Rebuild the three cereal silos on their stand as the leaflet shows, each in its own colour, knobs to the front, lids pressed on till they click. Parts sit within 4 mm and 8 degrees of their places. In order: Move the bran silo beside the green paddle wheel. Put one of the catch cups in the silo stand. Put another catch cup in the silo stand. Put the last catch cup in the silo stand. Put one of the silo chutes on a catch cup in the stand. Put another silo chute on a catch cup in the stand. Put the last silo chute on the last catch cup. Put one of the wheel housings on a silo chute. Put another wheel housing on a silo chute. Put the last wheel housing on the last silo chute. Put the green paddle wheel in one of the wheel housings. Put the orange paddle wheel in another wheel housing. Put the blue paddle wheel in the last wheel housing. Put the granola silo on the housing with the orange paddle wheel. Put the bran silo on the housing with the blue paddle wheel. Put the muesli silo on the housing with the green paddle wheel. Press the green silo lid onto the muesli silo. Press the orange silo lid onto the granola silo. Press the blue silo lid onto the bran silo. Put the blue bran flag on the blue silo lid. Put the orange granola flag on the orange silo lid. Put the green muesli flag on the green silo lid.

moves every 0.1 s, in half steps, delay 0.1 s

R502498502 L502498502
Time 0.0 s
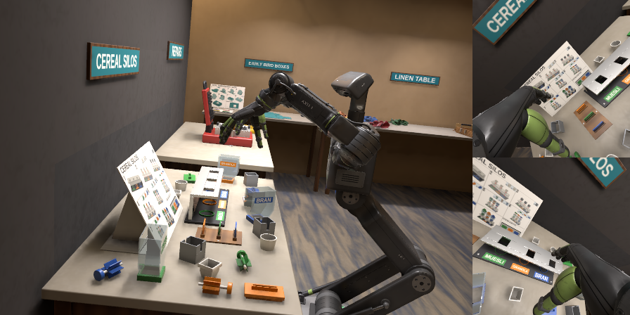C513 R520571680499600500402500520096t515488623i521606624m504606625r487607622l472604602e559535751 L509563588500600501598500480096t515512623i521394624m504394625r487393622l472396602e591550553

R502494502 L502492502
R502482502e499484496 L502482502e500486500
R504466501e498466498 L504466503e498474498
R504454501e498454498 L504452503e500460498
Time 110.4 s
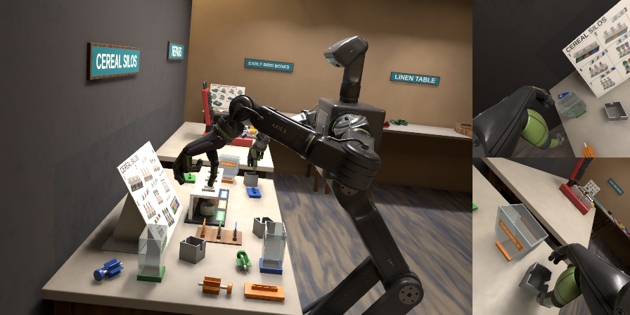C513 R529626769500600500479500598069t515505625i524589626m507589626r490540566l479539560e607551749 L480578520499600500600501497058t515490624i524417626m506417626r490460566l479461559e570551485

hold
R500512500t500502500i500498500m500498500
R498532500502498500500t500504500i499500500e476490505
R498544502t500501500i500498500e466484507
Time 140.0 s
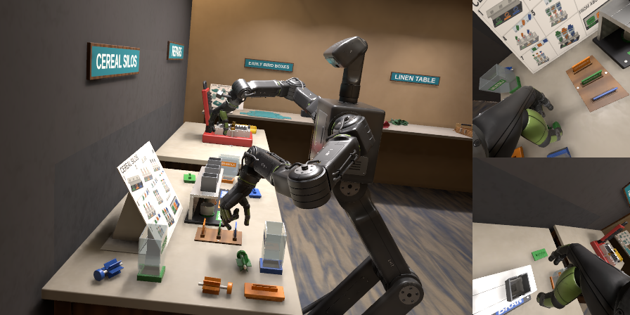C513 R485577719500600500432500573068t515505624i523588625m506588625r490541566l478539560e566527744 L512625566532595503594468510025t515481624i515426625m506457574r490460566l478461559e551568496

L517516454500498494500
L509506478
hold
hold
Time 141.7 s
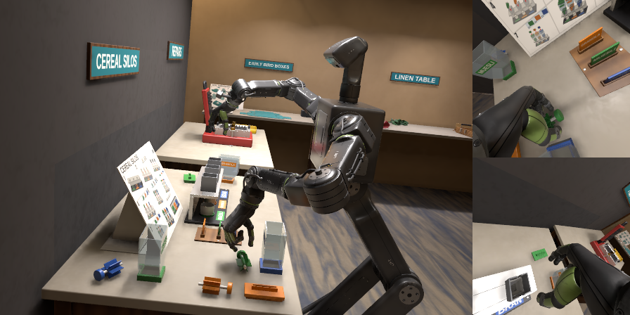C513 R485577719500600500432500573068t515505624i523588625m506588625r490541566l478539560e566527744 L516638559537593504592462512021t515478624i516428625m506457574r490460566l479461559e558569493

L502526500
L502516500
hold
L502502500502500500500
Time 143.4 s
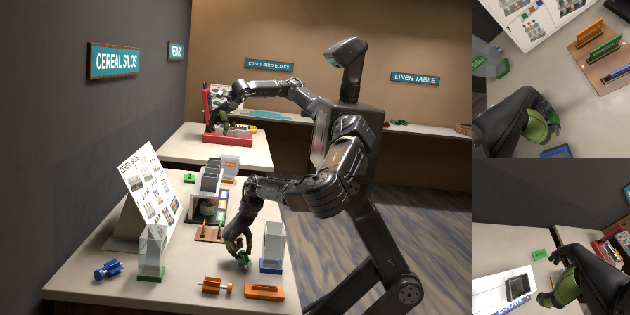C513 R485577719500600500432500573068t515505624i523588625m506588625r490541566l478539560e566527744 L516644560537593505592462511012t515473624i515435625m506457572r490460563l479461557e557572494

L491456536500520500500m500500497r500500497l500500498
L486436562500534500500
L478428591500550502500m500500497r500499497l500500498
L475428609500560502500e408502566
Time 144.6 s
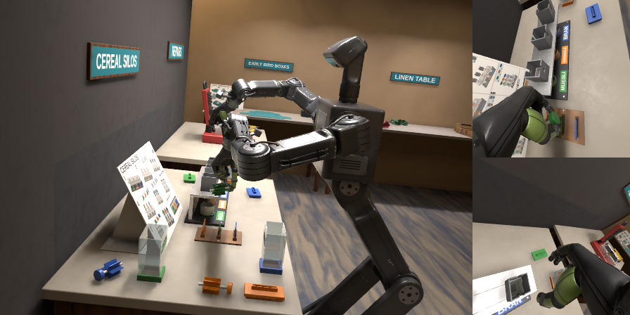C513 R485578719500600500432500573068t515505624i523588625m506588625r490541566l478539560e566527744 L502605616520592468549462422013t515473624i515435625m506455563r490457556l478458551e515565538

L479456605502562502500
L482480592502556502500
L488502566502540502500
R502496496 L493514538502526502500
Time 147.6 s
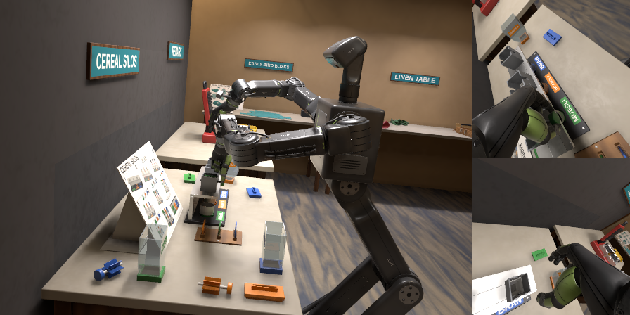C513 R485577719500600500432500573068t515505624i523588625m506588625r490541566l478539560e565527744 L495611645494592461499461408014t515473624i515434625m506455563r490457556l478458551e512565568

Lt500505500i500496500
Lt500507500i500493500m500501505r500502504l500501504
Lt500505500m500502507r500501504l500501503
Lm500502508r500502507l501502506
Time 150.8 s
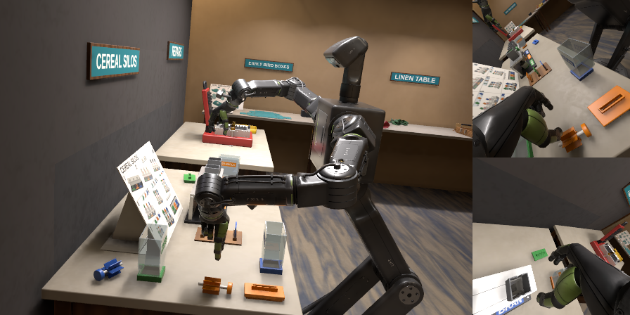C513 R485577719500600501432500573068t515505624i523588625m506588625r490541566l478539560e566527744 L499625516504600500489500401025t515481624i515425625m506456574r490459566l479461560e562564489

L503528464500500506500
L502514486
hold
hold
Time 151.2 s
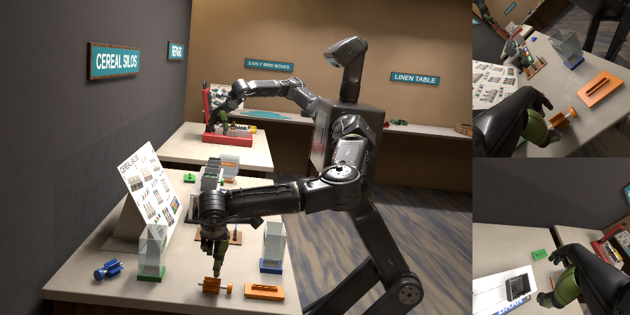C513 R485577719500600501432500573068t515505624i523588625m506588625r490541566l478539560e565527744 L499630508500600500489500401025t515481624i515425625m506456574r490459566l479461560e564565489

hold
hold
L502498502
L502498504
hold
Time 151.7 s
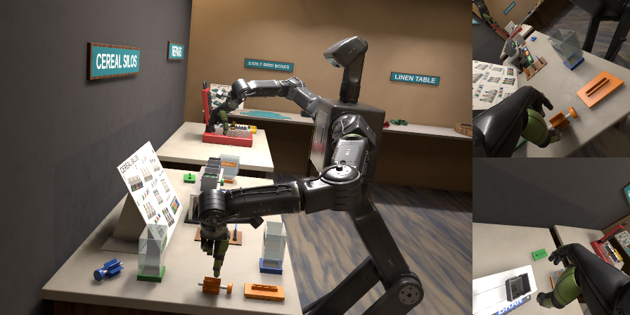C513 R485577719500600501432500573068t515505624i523588625m506588625r490541566l478539560e565527744 L499630508500600500489500401025t515481624i515425625m506456574r490459566l479461560e564565489

L502496502
hold
hold
L512508502t500497500i500503500
L524520503t501491499i501509499m500500498r500500498l500500498
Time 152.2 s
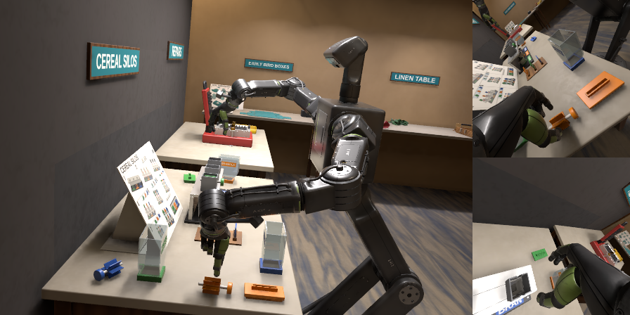C513 R485577719500600501432500573068t515505624i523588625m506588625r490541566l478539560e565527744 L499630509500600500489500401025t515481624i515425625m506456574r490459566l479461560e564565489

L538532505t500496500i500504500m499500500r500501500l501500500
L542540505500500502500t500501500i500498500m500500501
L530542503r500500501l500500501
L516538502
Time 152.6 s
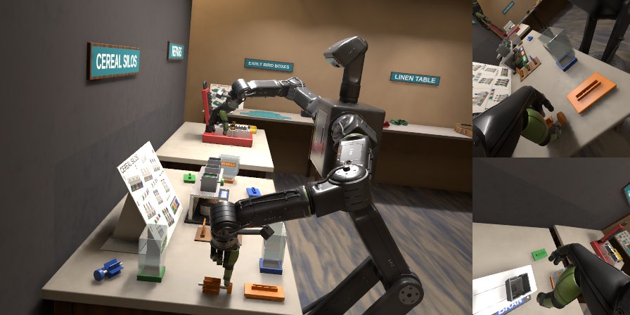C513 R485577719500600501432500573068t515505624i523588625m506588625r490541566l478539560e566527744 L507638510500600500489500401020t515477624i516429625m506456574r490460566l479461559e569564487

L506528502
L502518502
hold
L502500500
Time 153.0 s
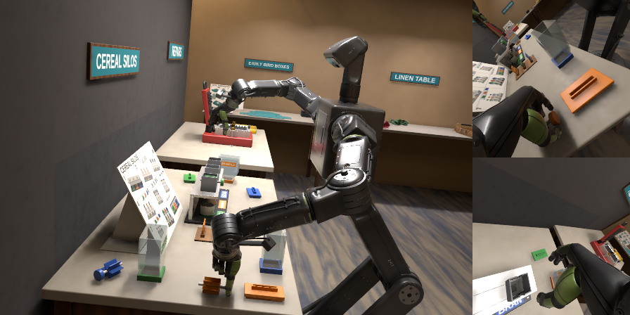C513 R484577719500600501432500573068t515505624i523588625m506588625r490541566l478539560e565527744 L507644510500600500489500401022t515479624i515427625m506456574r490460566l478461560e569566488

hold
hold
Lt500495500i500504500
hold
Li500504500
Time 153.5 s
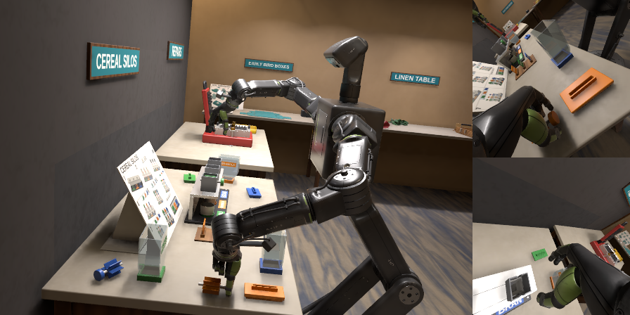C513 R485577719500600501432500573068t515505624i523588625m506588625r490541566l478539560e565527744 L508644510500600500489500401021t515478624i516428625m506456574r490460566l478461560e569567488

Lt500497500i500504500
Lt500497500i500504500
Lt500501500i499500500
Lt501493498i501508498m500500499r500500499l500500499
Lt501484496i502516495m500500497r500500497l501500497
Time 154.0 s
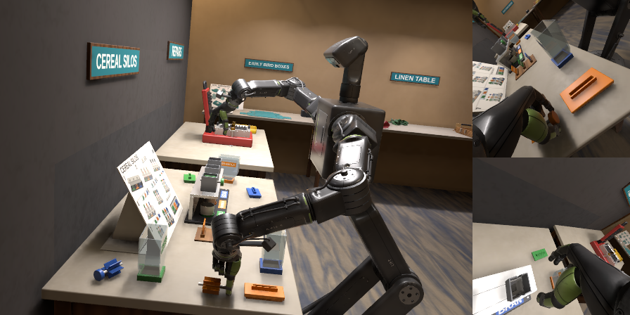C513 R485577719500600501432500573068t515505624i523588625m506588625r490541566l478539560e565527744 L507644510500600500489500401015t515474624i515432626m506456574r490460566l478461560e569567488

Lt502478493i503522493
L502488506i503520493m500500497r500500497l501499497
L500476516t502478493i503521493m500500497r500500497
L497458540m500500497r500500497l500500498e502478494
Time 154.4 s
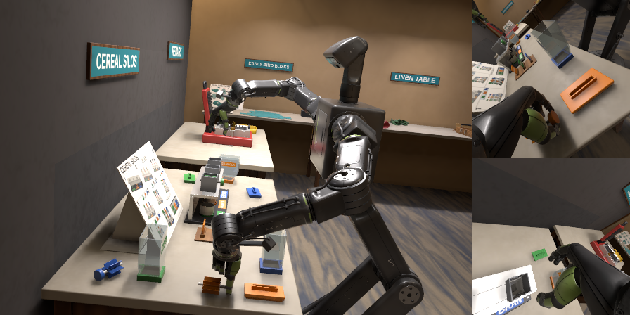C513 R485577719500600501432500573068t515505624i523588625m506588625r490541566l478539560e565527744 L508643510500600500489500401012t515472624i516434625m506456571r490460563l479461557e569566488

L494446570m500500497r500500497l500500498
L492442600502500500500
L493444618m500500497r500499497l500499498
L491446626
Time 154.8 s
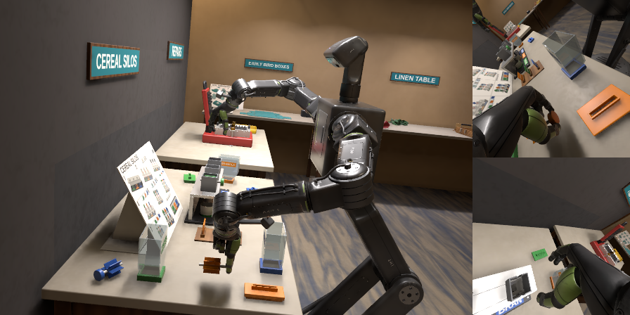C513 R485577719500600501432500573068t515505624i523588625m506588625r490541566l478539560e565527744 L506633524500600500489500401012t515472624i515434625m507456567r490460560l479460554e569563487

L491448628m500500497l500499498
L493448628502498500500r499499498
L493448628e445522527
L491448628m500499499r500499499l500499499e433516534
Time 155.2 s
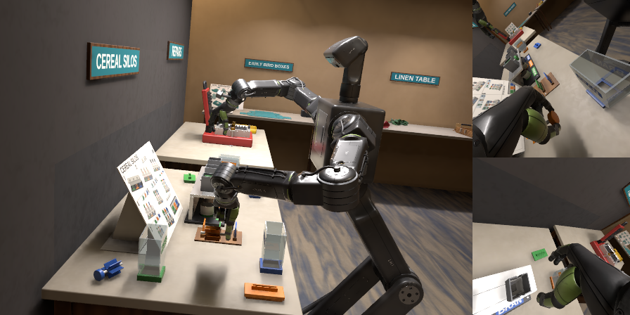C513 R485577719500600501432500573068t515505624i523588625m506588625r490541566l478539560e565527744 L505622552500600500489500401012t515472624i515434625m507456564r490459557l478459552e562567490

L491448628502498500500e427520544
L493446626
L495448626502496500500
L493448626
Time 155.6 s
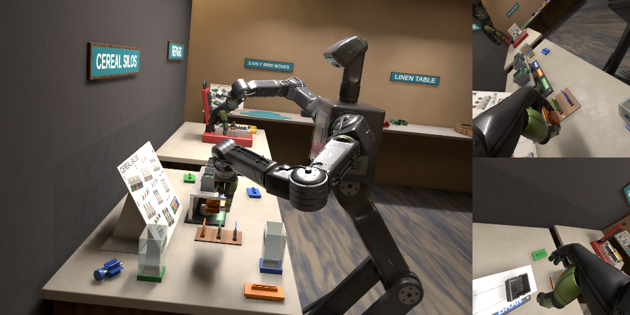C513 R485577719500600501432500573068t515505624i523588625m506588625r490541566l478539560e565527744 L502611580500600500490500401012t515472624i515434625m507455563r490458556l478458551e546571500

L493446626502498500500
L493446626502498500500
L493450626502496500500e424484598
L493452626
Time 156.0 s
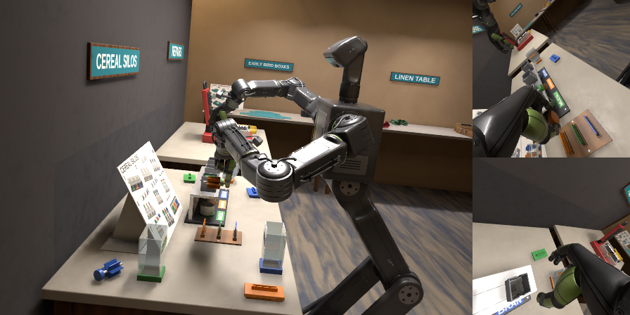C513 R485577719500600501432500573068t515505624i523588625m506588625r490541566l478539560e566527744 L501601604500600500491500400013t515472624i515434625m507455563r490458556l478458551e528572519

L493458626502498500500
L493470628502498500500
L493484630502496502500
L493492632502496502500
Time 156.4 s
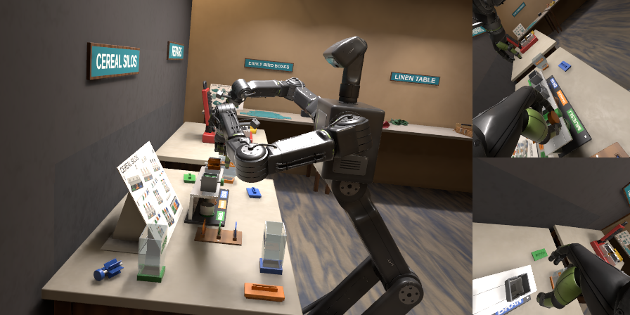C513 R485577719500600500432500573068t515505624i523588625m506588625r490541566l478539560e566527744 L499592632501600500494500400013t515472624i515434625m507455563r490458556l478458551e515567543

L493500630
L493512624502498500500e499478614
L495524610e502462596
L496526578502498502500e504462568
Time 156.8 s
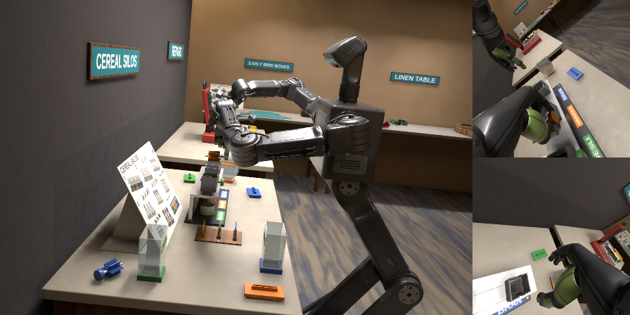C513 R485577719500600500432500573068t515505624i523588625m506588625r490541566l478539560e566527744 L497592665501600500496500400013t515472624i515434625m507455563r490458556l478458551e512563570

L497522546e505478542
L496512518e502488520
Le502500504
hold
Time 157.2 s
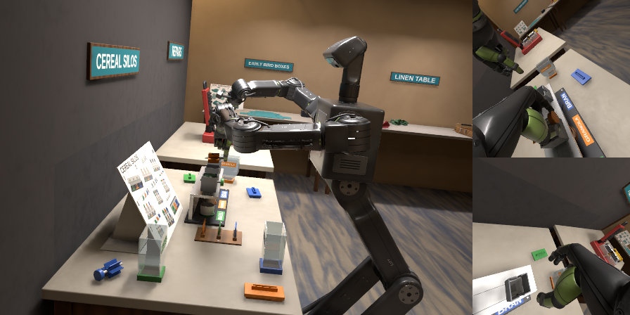C513 R485578719500600500432500573068t515505624i523588625m506588625r490541566l478539560e565527744 L496597678501600500497500400013t515472624i515434625m507455563r490458556l478458551e512557581

hold
hold
hold
L502498496
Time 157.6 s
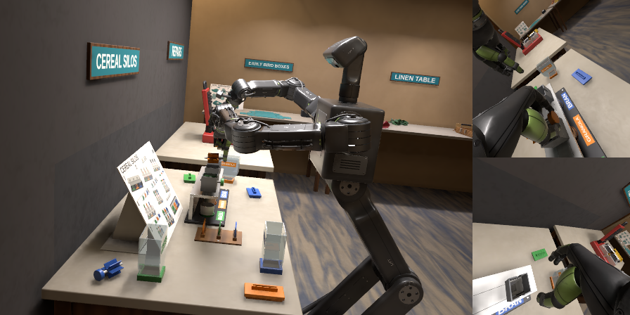C513 R485577719500600500432500573068t515505624i523588625m506588625r490541566l478539560e565527744 L496597678500600501497501400013t515472624i515434625m507455563r490458556l478458551e512558580

hold
hold
L504498496
hold
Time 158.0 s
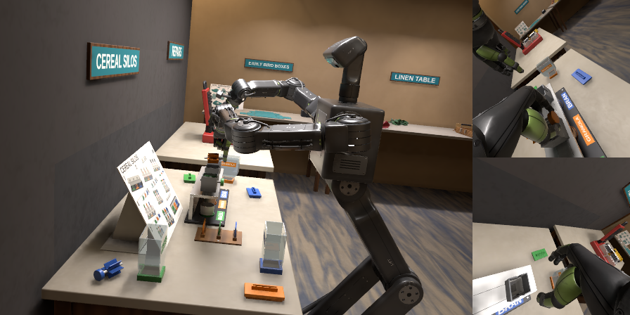C513 R485577719500600500432500573068t515505624i523588625m506588625r490541566l478539560e565527744 L496597677500600500497500400013t515472624i515434625m507455563r490458556l478458551e512558580

L502498498
L502504500498500504500e500490506
L506516502496500512500e498480506
L508522502498500512500e498486504
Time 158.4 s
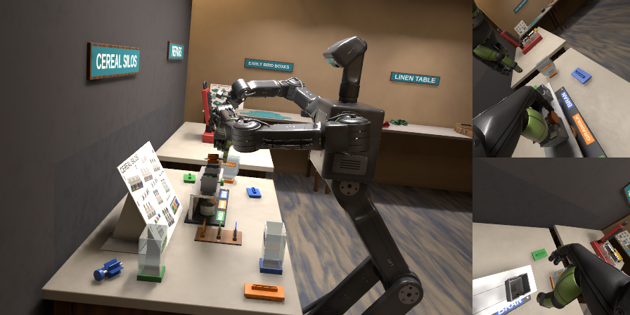C513 R485577719500600500432500573068t515505624i523588625m506588625r490541566l478539560e565527744 L496598677499600500497500400013t515472624i515434625m507455563r490458556l478458551e512557580

L506522500500500506500t500478493r499499500
L502522498500500502500
L502530496
L502534496
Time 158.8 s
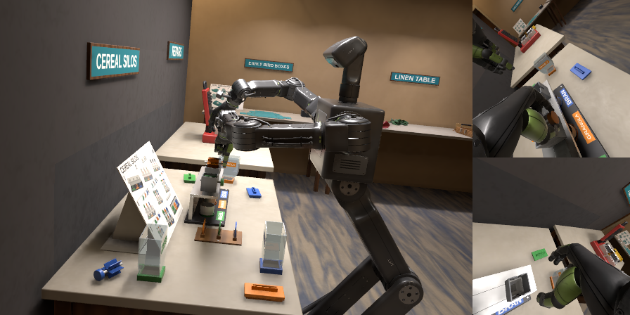C513 R485577719500600500432500573068t515505624i523588625m506588625r490541566l478539560e565527744 L496604678494600499497498400012t513472624i515434625m507455563r490457556l478458551e512556580

L502534498t503478493
L502526498
L504518498
L502508498
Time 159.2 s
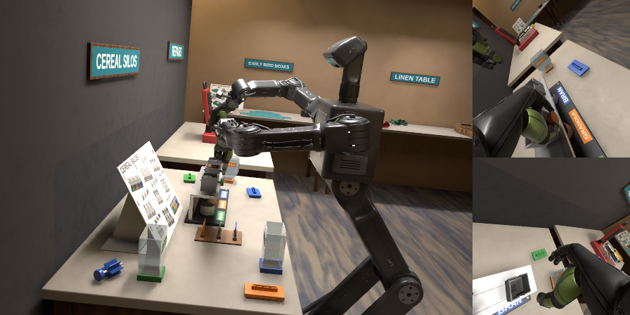C513 R485577719500600500432500573068t515505624i523588625m506588625r490541566l478539560e565527744 L496611678494600499497498400012t513472624i515434625m507455563r490457556l478458551e513561580

hold
hold
hold
Lt502489497i502510497
Lt499500500i500501500
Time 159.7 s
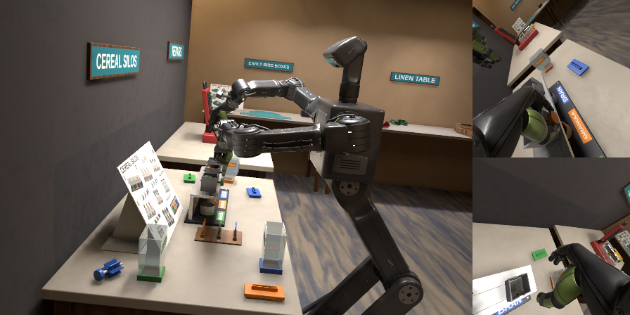C513 R485577719500600500432500573068t515505624i523588625m506588625r490541566l478539560e565527744 L496612678494600499497498400012t513472624i515434625m507455563r490457556l478458551e513561580

Lt500502500i500498500
Lt500504500i500496500
Lt501507500i500493500m500501503r500501502l500501501
Li500494500m500501506r500502504l501502505
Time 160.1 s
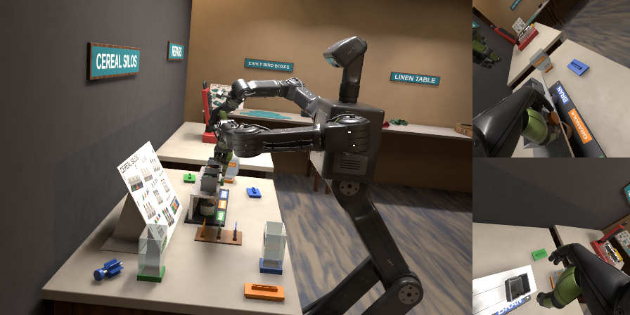C513 R485577719500600500432500573068t515505624i523588625m506588625r490541566l478539560e565527744 L496612678494600499497498400018t513476624i515430625m507455563r490457556l478458551e513561580

Lt501504500i500497500m500500506r500501503l500501503
Lm500500506r500501506l501501505
L502492498m500500505l501501504
L502482498r500501505
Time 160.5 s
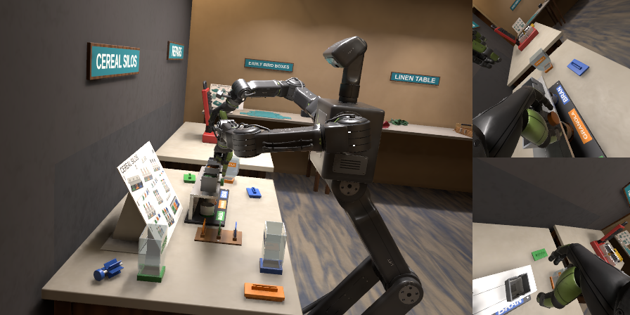C513 R485577719500600500432500573068t515505624i523588625m506588625r490541566l478539560e565527744 L496612678494600499497498400025t514481624i515426625m507456571r490459562l478460556e513561580

L502460494r500500502l500500502
L500432490m500500501r500500502
L497414474500496498500l500500501e489450476
L493410450502490496500e485438452
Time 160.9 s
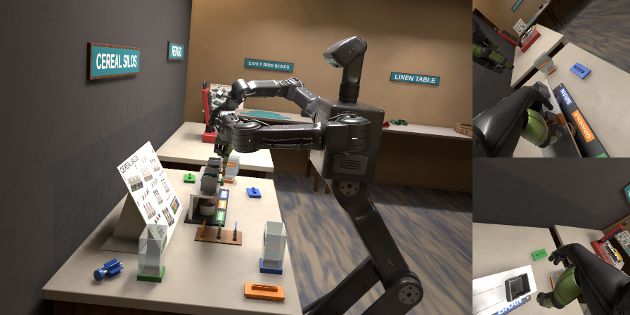C513 R485577719500600500432500573068t515505624i523588625m506588625r490541566l478539560e565527744 L496604677494600499497499400025t514481624i515426625m507456574r490460565l478461559e512557579

L490424422504484494500e486450420
L487452392504478492500e491476396
L483474374504476490500e501494380
L481490366504474490500e513504374
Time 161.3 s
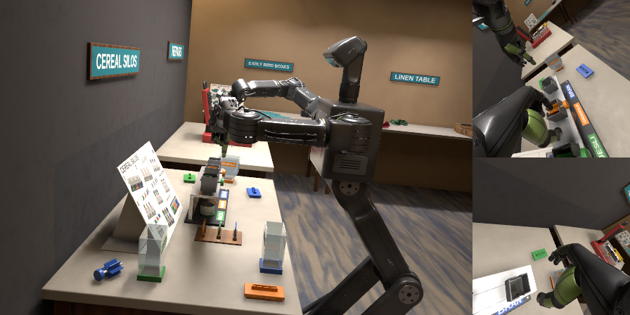C513 R485577719500600500432500573068t515505624i523588625m506588625r490541566l478539560e565527744 L493588658498600501511501401025t514481624i515426625m507456574r490460566l478461559e509547562

L483500366504472490500e523506377
L483506366502472492500
L483510364502472492500
L483510364504472494500
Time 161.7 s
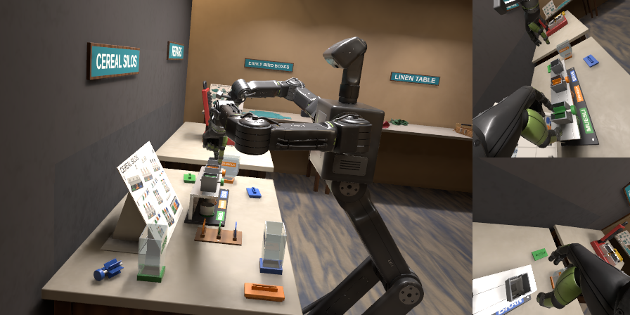C513 R485578719500600500432500573068t515505624i523588625m506588625r490541566l478539560e566527744 L490588632504600504529503404025t514481624i515426625m507456574r490460566l478461559e514548534

L483518364502472494500e561508398
L483518366500472494500e568502406
L483516366500472494500e572504416
L483516366500472494500e574504426
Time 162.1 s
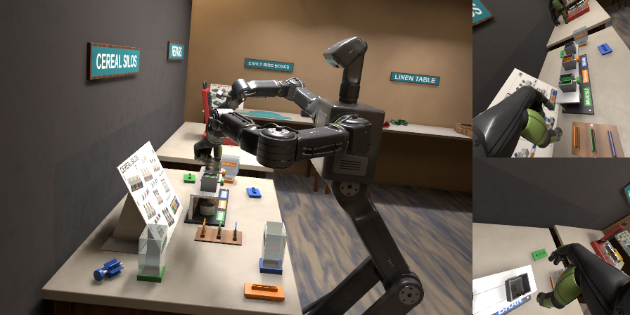C513 R485577719500600500432500573068t515505624i523588625m506588625r490541566l478539560e566527744 L485592600507599508552503414025t514481624i515426625m507456574r490460566l478461559e528550511

L483516366500470496500e576502434
L483516366500470498500e575500444
L485516366498472498500e573500452
L485514366498472498500e569496460
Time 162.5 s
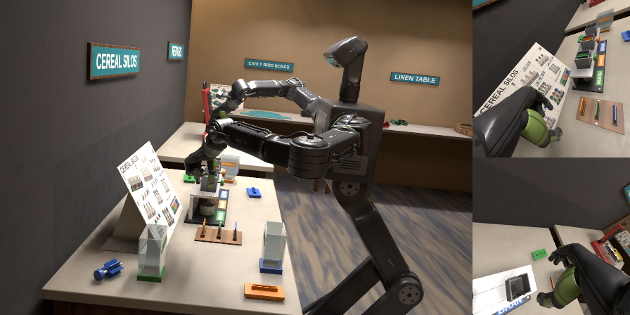C513 R485577719500600500432500573068t515505624i523588625m506588625r490541566l478539560e566527744 L481596571508599511570502428025t514481624i515426625m507456574r490460566l478461559e545551496

L485514366498470498500e561492468
L483516366496470500500
L485516368496472500500
L485514368494472500500
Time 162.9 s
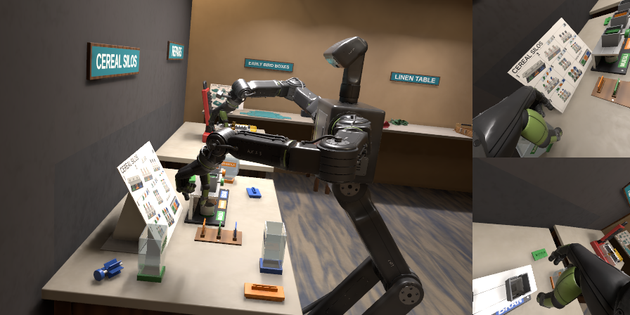C513 R485577719500600500432500573068t515505624i523588625m506588625r490541566l478539560e566527744 L477599542506599511584501445025t514481624i515426625m507456574r490460566l478461559e559550488

L485514370494470502500
L485516370494470502500
L485526374492472502500
L487540380492474502500
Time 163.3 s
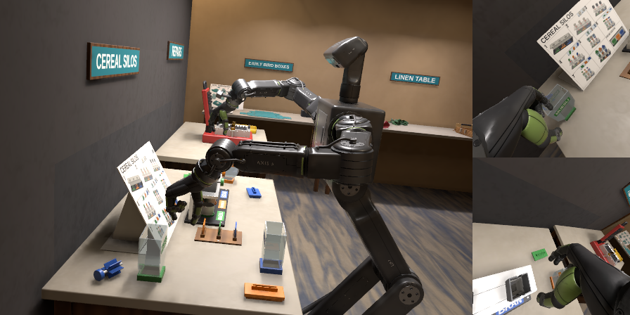C513 R485577719500600501432500573068t515505624i523588625m506588625r490541566l478539560e566527744 L473603513503600509594500465025t514481624i515426625m507456574r490460566l478461559e567550485

L487556388492476502500
L489572396490478502500
L490580406490480502500e480518508
L492582416492482502500e468522511
